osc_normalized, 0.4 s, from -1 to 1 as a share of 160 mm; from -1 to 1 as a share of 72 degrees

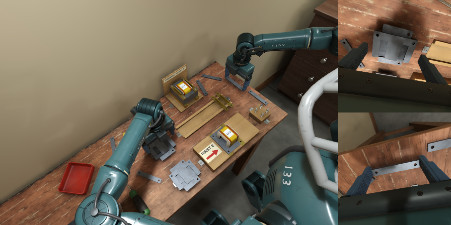R 508 -284 23, -1 1 -100, -100 2 1, 95. L 476 164 66, -1 -1 -100, 0 -100 1, 104. Base. Camera 143 298 787, 47 -28 -84, -61 -78 -9

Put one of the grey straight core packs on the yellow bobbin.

[-0.323, 0.352, 0.294, 0.000, 0.000, 0.000, -0.56, 0.000, 0.000, 0.000, 0.000, 0.000, 0.000, -0.90, 0.000, 0.000, 0.000]
